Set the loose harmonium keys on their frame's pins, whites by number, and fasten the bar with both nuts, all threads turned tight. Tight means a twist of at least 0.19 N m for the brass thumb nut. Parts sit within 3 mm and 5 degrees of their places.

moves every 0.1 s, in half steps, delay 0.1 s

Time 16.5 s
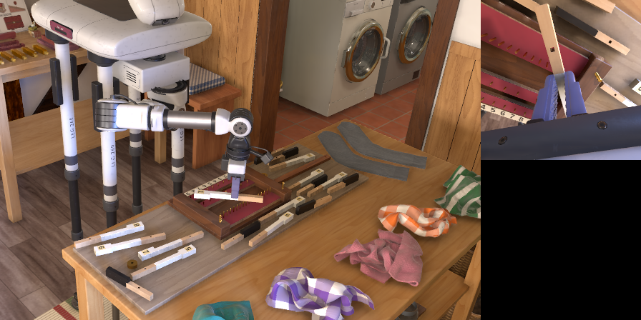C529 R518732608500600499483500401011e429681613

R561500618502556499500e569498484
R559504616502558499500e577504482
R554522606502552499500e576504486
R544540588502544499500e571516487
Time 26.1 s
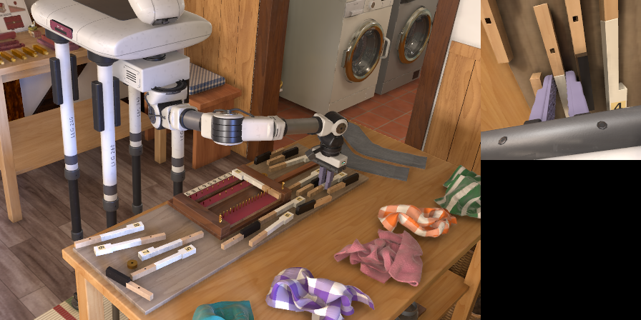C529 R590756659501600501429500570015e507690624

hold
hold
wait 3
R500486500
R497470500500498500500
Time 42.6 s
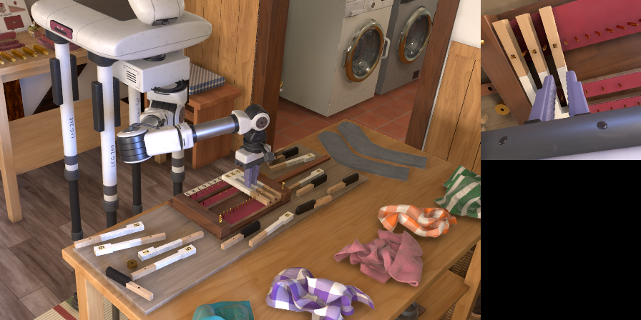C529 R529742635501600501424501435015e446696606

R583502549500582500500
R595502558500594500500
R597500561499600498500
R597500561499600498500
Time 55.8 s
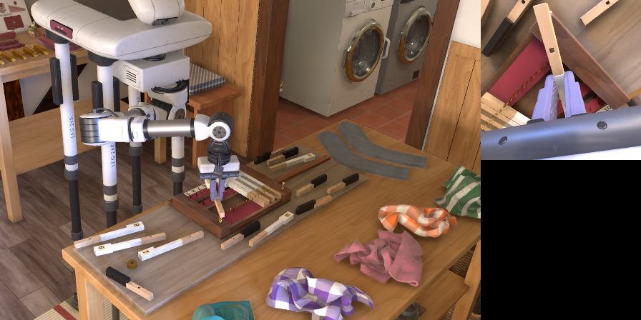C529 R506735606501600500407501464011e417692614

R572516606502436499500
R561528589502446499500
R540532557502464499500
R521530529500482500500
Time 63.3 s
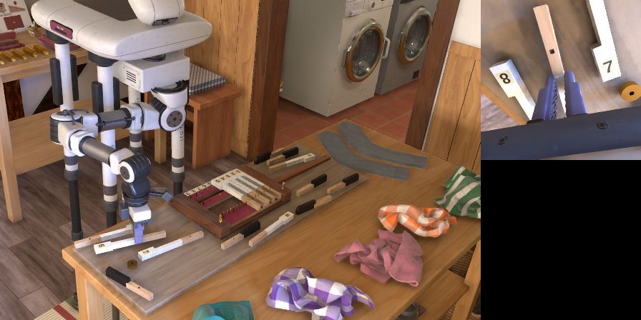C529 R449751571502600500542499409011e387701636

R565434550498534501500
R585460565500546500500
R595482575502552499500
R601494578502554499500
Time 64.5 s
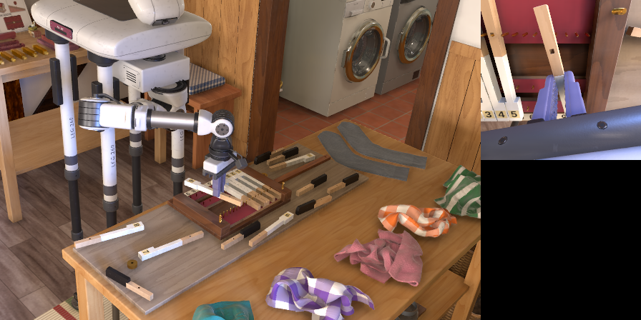C529 R508739616501600500441500419011e419684617

R538512528500522500500e537492486
R516514513499510498500
hold
R500504500
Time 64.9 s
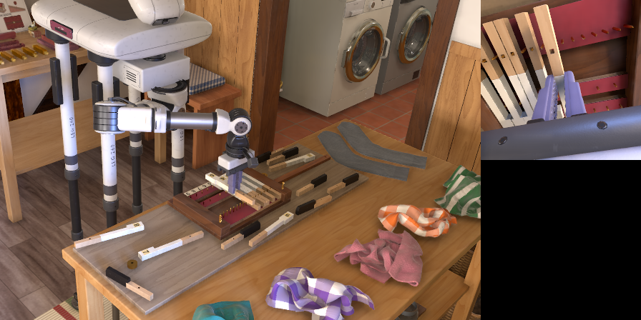C529 R515742622501600500430501429011e424683615

hold
hold
R502502499
R502504499
R500508500
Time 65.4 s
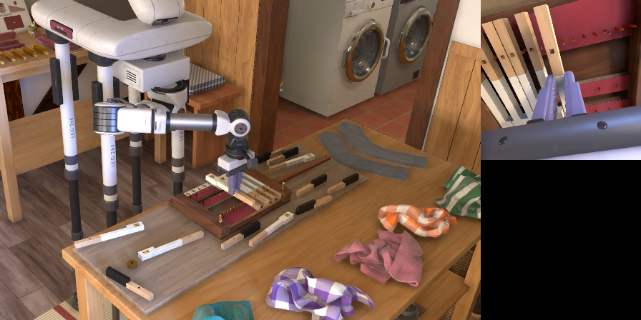C529 R515743621502600500430501429011e424683614

R500512500
R500514500
R500516500
R500516500
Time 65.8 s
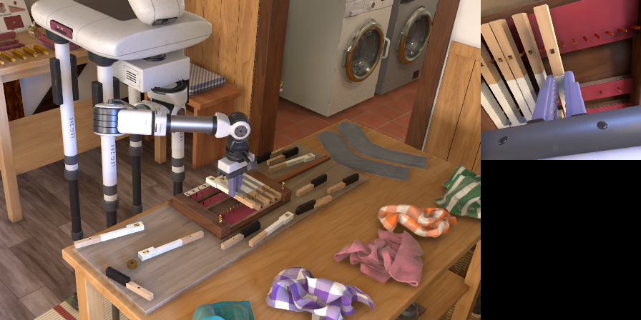C529 R515745621502600500430501429011e424684614

R501516502
R501514502
R501512502
R500508500
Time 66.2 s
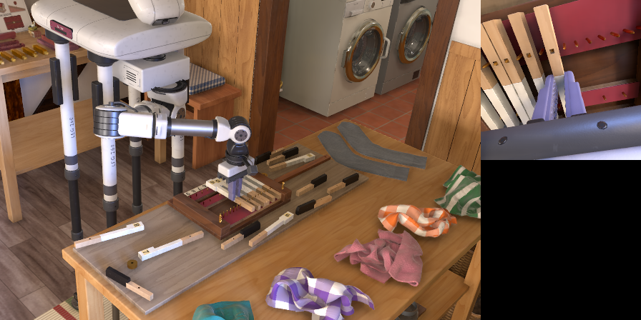C529 R515748622501600500430501429011e424685614

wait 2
R500500500
R500500500500500500510
R500500500500500500504
hold
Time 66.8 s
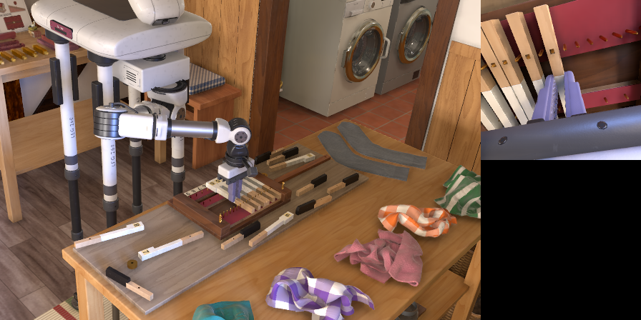C529 R515749622501600500430501429011e424686613

hold
hold
hold
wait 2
R500488500
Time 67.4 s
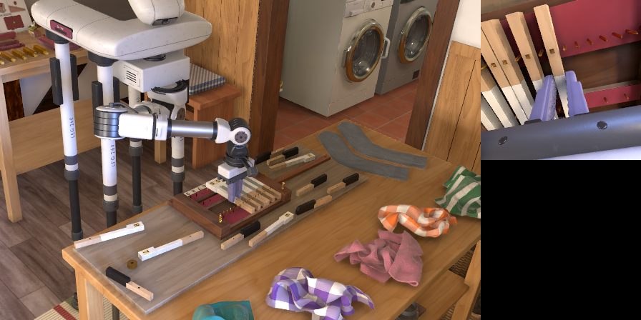C529 R515749622501600500430501429015e424686613

R500476500
R499470498
R496472495500496500500
R484482480500484500500
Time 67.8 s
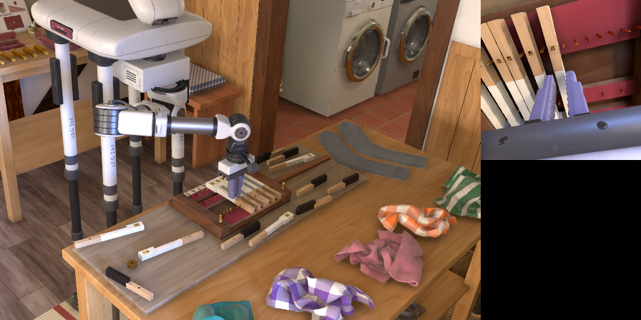C529 R515744621501600500430501428015e424683614

R469494458498468501507
R448500431498444501500
R431500410501424502500
R421500397501414502500
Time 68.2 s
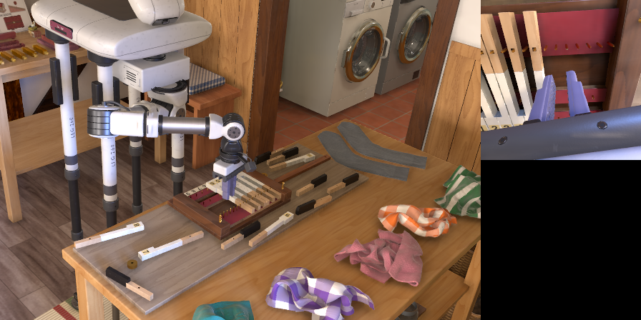C529 R507743610501600500456500410022e414690617

R417500392500410500500
R416500391498410501500
R417502392498412501500
R426504403498418501500
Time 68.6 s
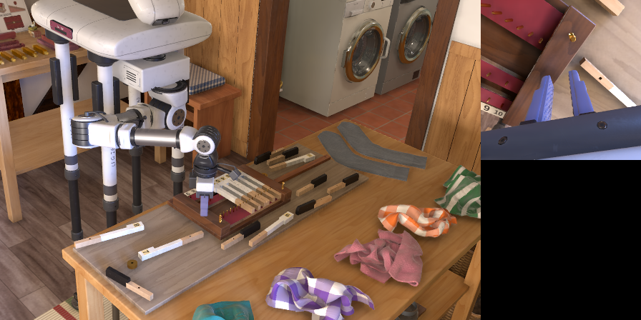C529 R489742587501600500519500402022e404699620

R438508419500430500500e487496510
R458510447500454500500e492484509
R478510472498476501500
R494508489498490501500
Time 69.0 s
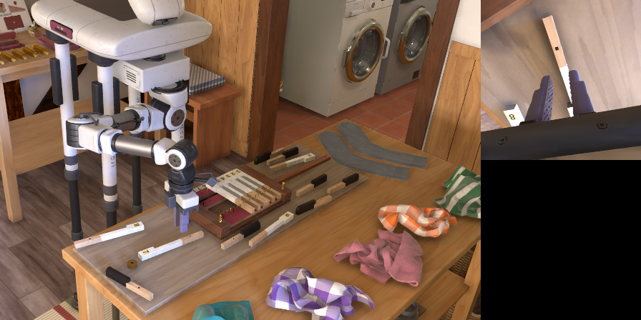C529 R477744573502600500558499419022e402699622

hold
hold
hold
hold
R500506500
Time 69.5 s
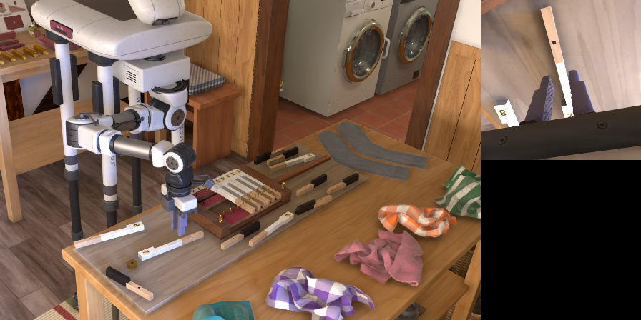C529 R477745572501600500560499420022e402699622

R500514500
R500524500
R500530500
R500532500
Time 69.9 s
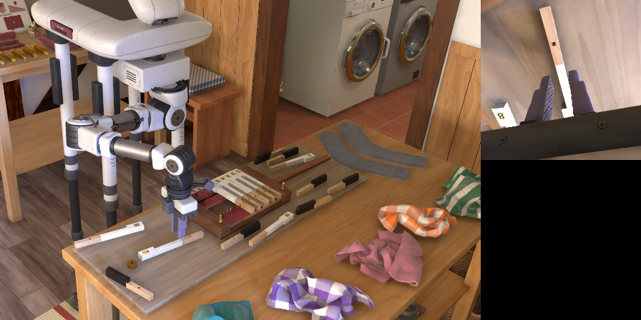C529 R477749572501600500560499420022e402701622

R500530500
R500526500
R500518500
R500510500
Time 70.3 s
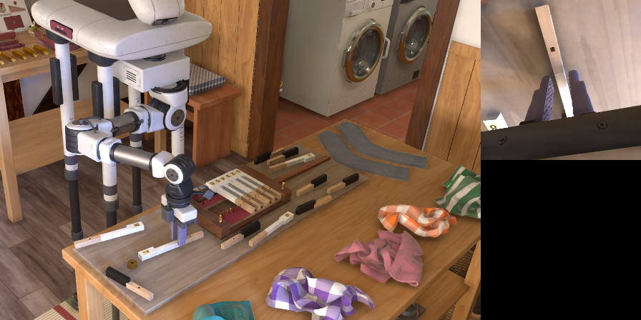C529 R477754572501600500560499420022e401704622

hold
hold
R500500500500500500486
hold
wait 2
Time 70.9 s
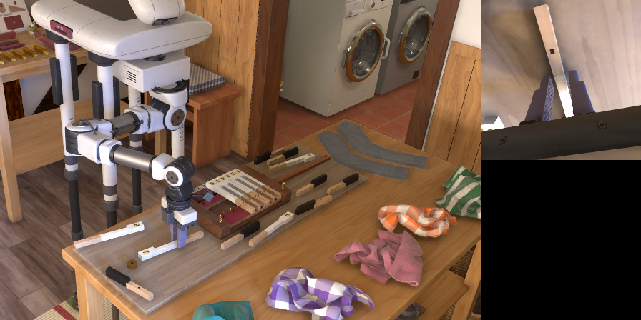C529 R477755572501600500560499420022e401704622

hold
hold
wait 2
R500488500
R500470500
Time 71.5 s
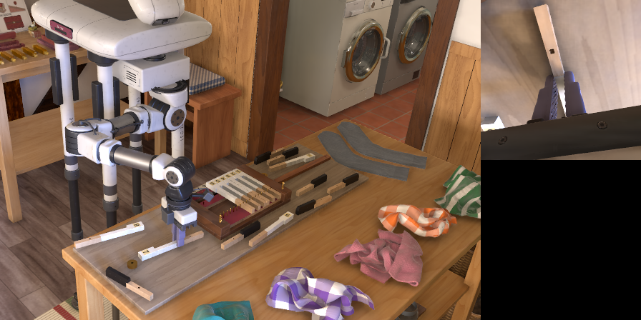C529 R477755572501600500560499420011e401704622

R500440500
R501416502
R505414506500506500500
R514426517500516500500
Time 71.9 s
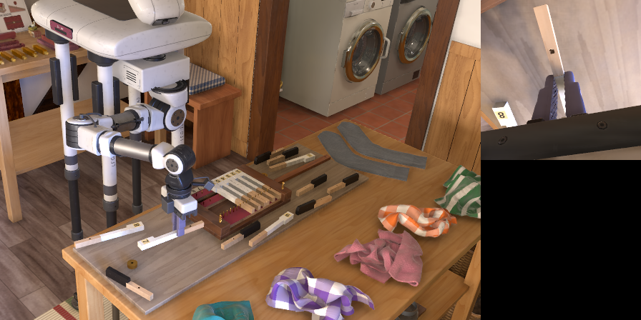C529 R477741572501600500560499420011e402696622

R532456543500540500500
R550482570500562500500
R567498590500580500500
R577500600500592500500
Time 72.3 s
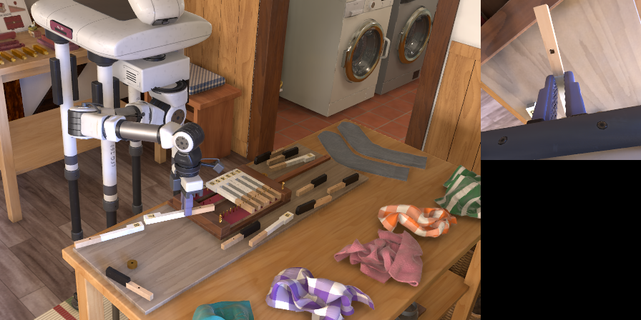C529 R485733583501600499529499404011e405688623

R580500607502600499500
R580504610502602499500
R573520601502592499500e546480481
R566538586502580499500e548528461
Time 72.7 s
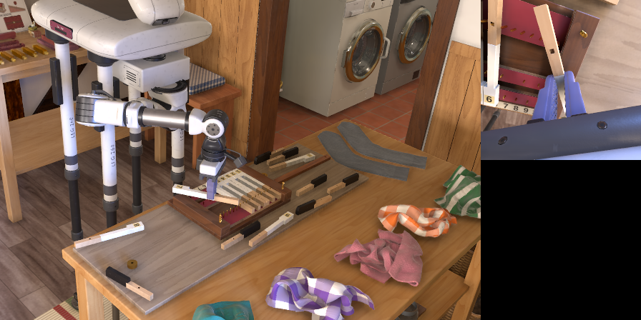C529 R500734603501600500467500406011e411679622

R546542558502554499500e534538465
R525534531502530499500
R507518512
R502506503499504498500
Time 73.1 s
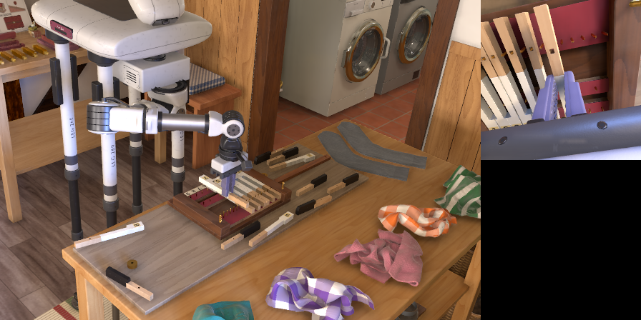C529 R510742617501600501430501428011e419684616

R500502500
hold
hold
R499502498
R500504497
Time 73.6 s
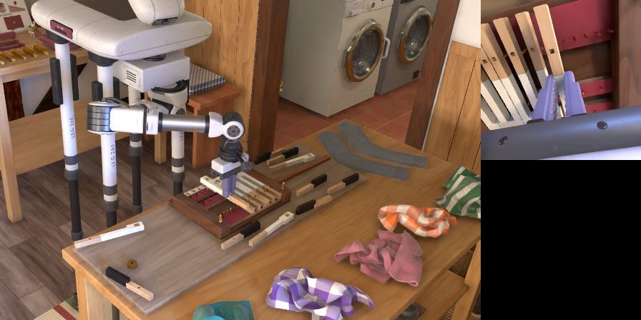C529 R510742617501600500430501429011e419684616

R502508499
R500512500
R500514500
R500514500
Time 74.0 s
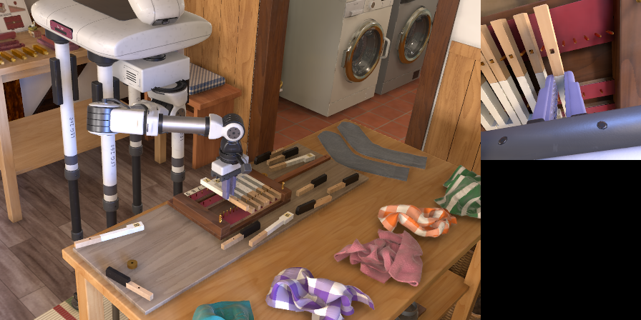C529 R510744617501600500430501429011e419685616

R500516500
R500516500
R501514502
R501512502
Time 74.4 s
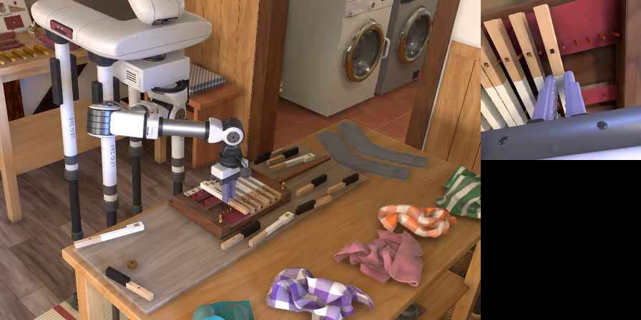C529 R510748617501600500430501429011e419686615

R500508500
hold
hold
R500500500500500500510
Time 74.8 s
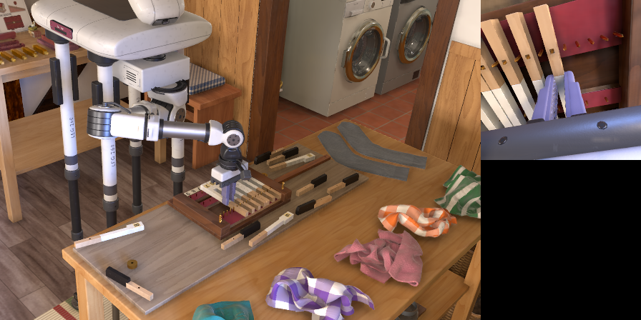C529 R510749617501600500430501429011e419686615

R500500500500500500504
hold
hold
hold
hold
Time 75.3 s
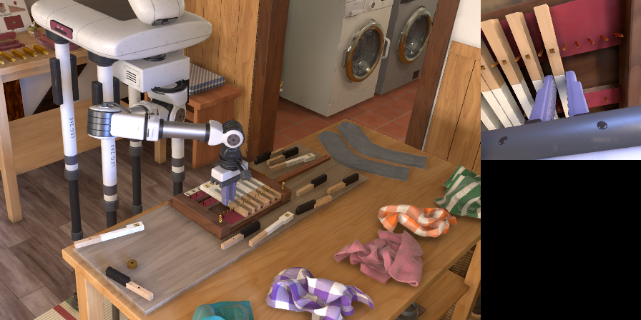C529 R510749617501600500430501429015e419686615

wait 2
R500488500
R500474500
R497458500500502500500
R489452496500508500507
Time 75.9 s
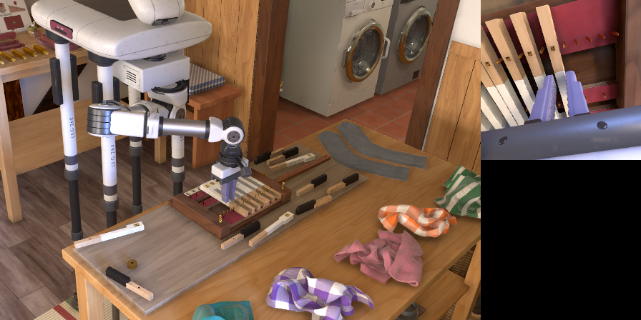C529 R510745617501600500430501429015e419685616

R466466483500522500500
R438488467500538500500
R410498454500554500500
R388500446501568502500
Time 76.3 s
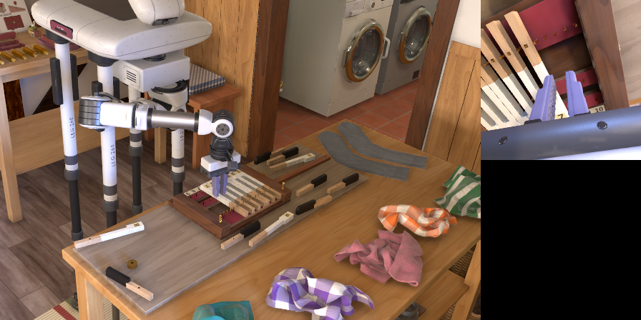C529 R498739610501600500413501450022e408682624

R379500441501574502500
R377500439500576500500e422502569
R377500439498576501500e429528559
R377500439501574502500e439534551
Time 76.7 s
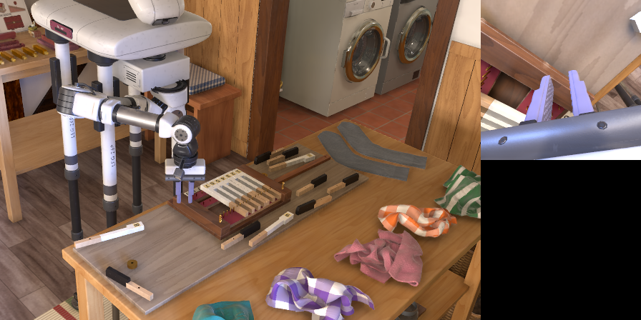C529 R472739598501600500400501504022e390684638

R379502438501574502500e451518551
R379500438498576501500e465502549
R377500439498576501500e472496545
R379502441500574500500
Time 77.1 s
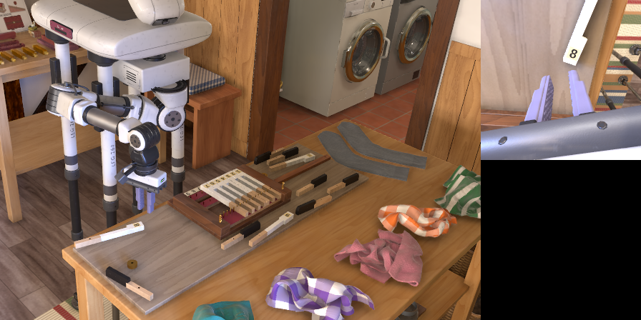C529 R446739584501600500417501556022e382686649

R391508446501566502500
R410514454500554503500
R442520469498536501500
R470522485500520500500
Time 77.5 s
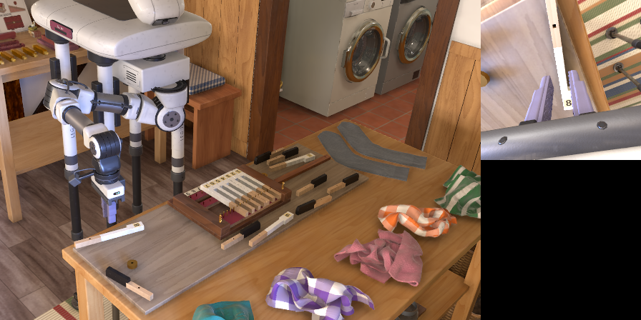C529 R426742575501600500447500585022e379686652

R491514495
hold
hold
hold
hold
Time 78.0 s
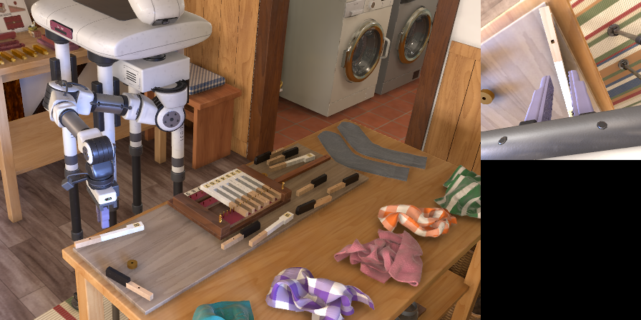C529 R425744574501600501449500586022e379687652

R500506500
R499514498
R499522498
R502528499
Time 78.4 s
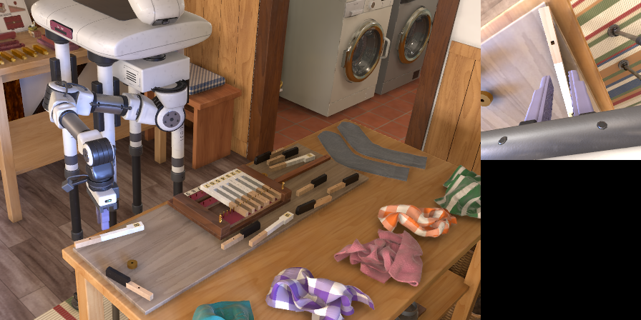C529 R425746574501600501449500586022e379688652

R502532499
R500532500
R500526500
R500518500
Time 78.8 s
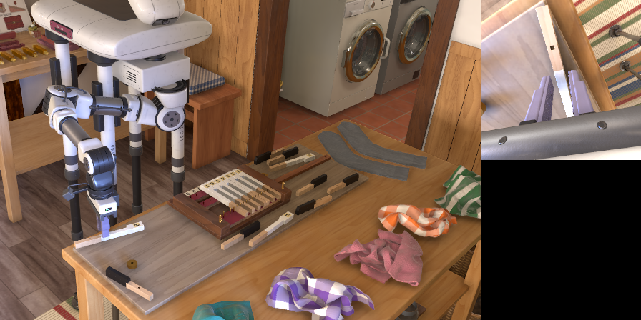C529 R425753574501600501449500586022e378691651

R501510502
hold
R500500500
R500500500497500500486
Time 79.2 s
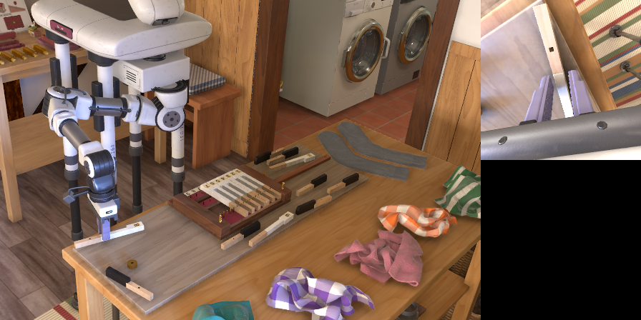C529 R425754574501600500449500586022e378692651

R500500500
R500500500500500500500
hold
hold
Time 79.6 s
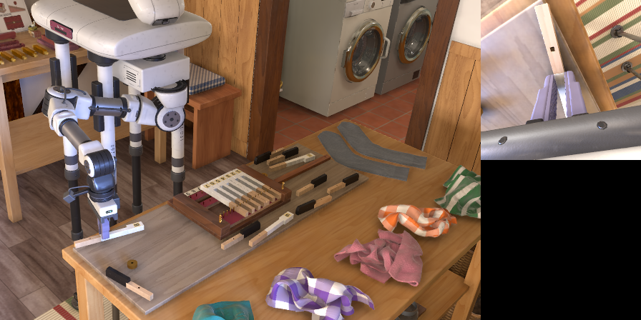C529 R425754574501600500449501586012e378692651

hold
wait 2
R500488500
R504470502500496500500
R522440511500484500500
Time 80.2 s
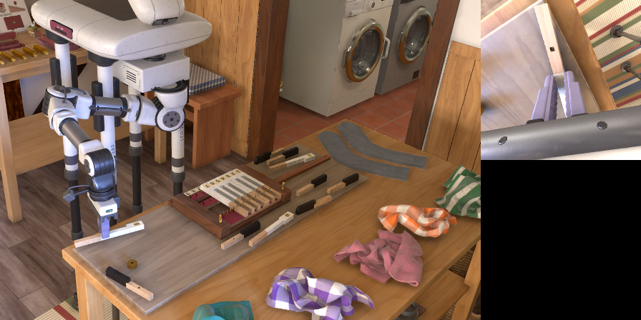C529 R425751574501600500448501586011e378690652

R546416522500470500500
R578408537500452500500
R604416550500436500500e523470481
R619446556500426500500e527488466
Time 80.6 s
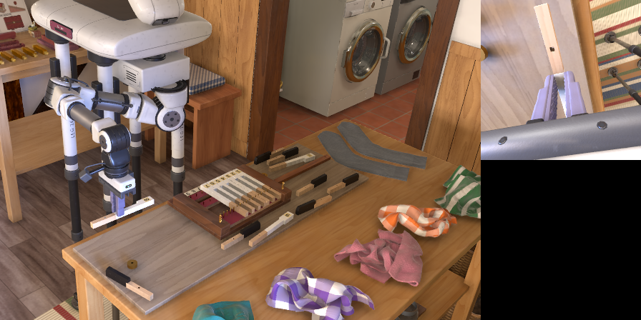C529 R441733581501600499423501564011e382682650

R621476559502422499500
R624492560502422499500
R624498560500422500500
R625500561500422500500
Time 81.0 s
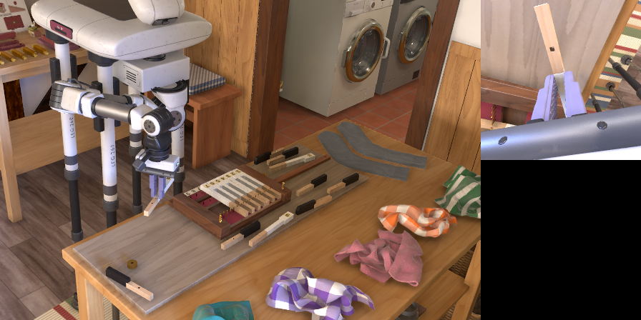C529 R467730594500600499401500511011e389682640

R624502560502422499500
R624502560502422499500
R621508559499424498500
R609532554499430498500
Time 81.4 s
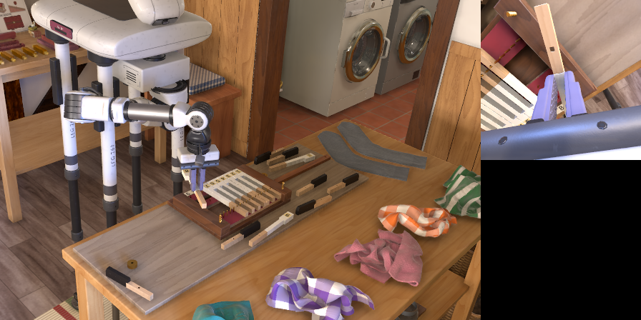C529 R493731607501600500411500454011e405683625

R592552545502442499500
R561552528502462499500
R532538515499480498500
R511518507
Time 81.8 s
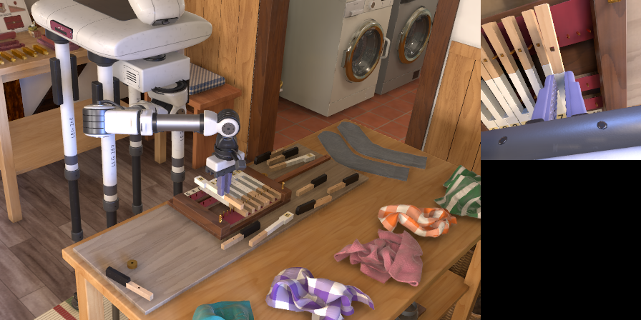C529 R507741614501600500429500429011e417687616

R501506502502498499500
hold
hold
hold
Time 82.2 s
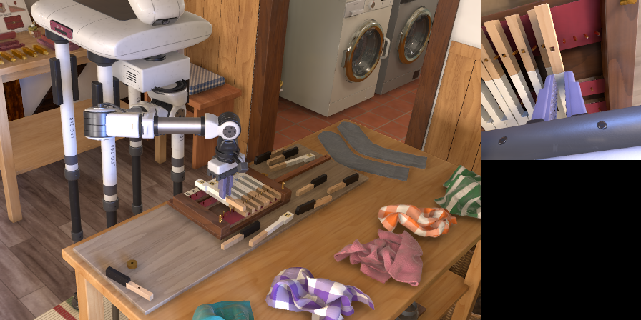C529 R508741614502600500430501429011e417688616

R499504498
R499508498
R500512500
R500514500
R500514500
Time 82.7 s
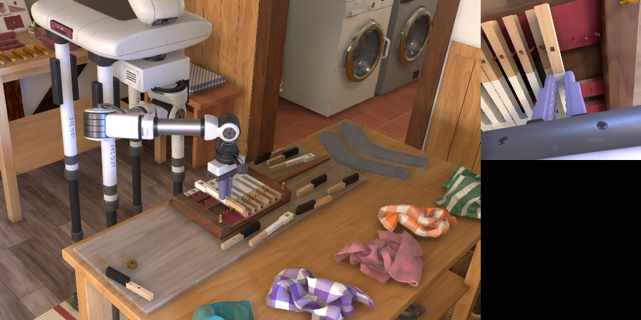C529 R508743614501600500430501429011e416689616

R498514501
R498512501
R500510500
R502508499
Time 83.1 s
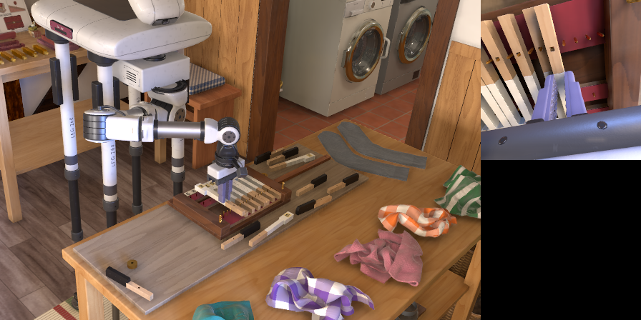C529 R507746614502600500430501429011e416690615

hold
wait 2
R500500500500500500510
R500500500500500500504
hold
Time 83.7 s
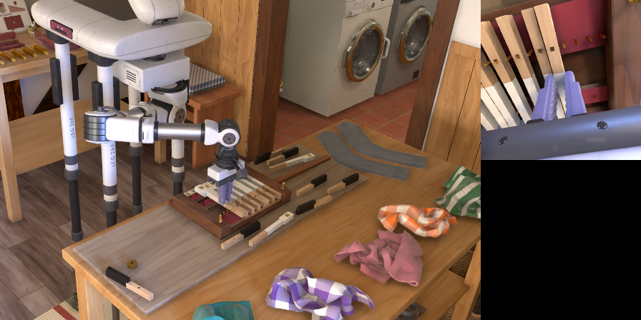C529 R508747614501600500430501429011e416690615

hold
hold
hold
hold
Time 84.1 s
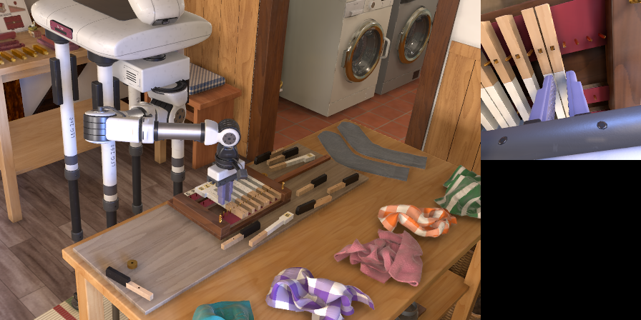C529 R508747614501600500430501429015e416690615

hold
R500490500
R500482500
R505480496500506500500
R512484493500516500506
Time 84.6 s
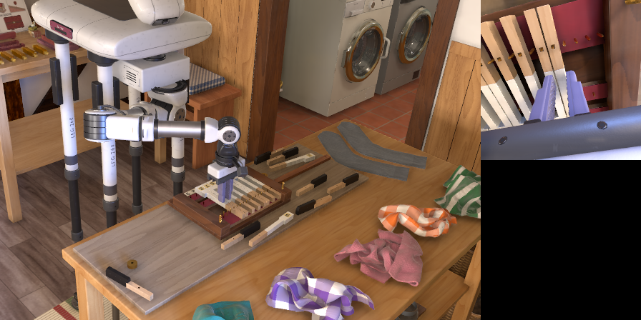C529 R508744614502600500429501430015e417689616

R532490479500540500500
R551496464500566500500
R567500452500588500500e572478481
R577500446498600501500e582486478
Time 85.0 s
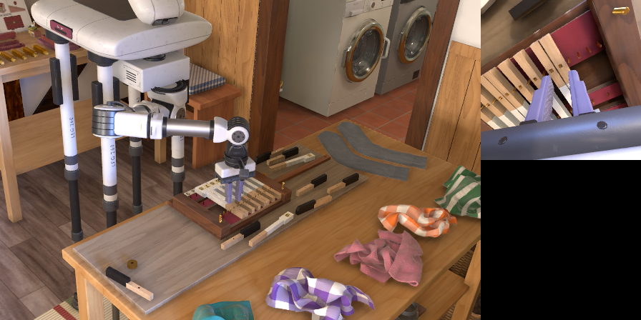C529 R518742607501600500405501468021e427684613

R582500442500606500500e587508474
R580500444500604500500e585510478
R573504450500594500500
R562506459499580498500
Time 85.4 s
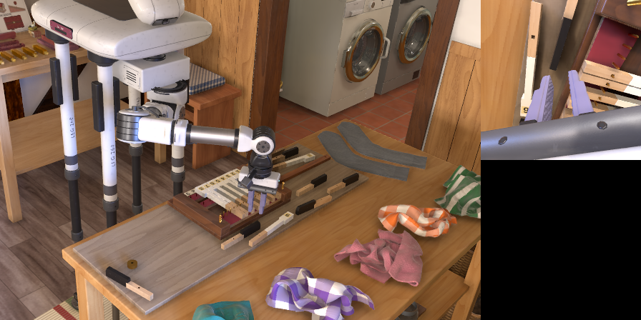C529 R535743596500600501408500540021e445685609

R540510470499554498500
R520512484499528498500
R508508494
R502502499500502500500
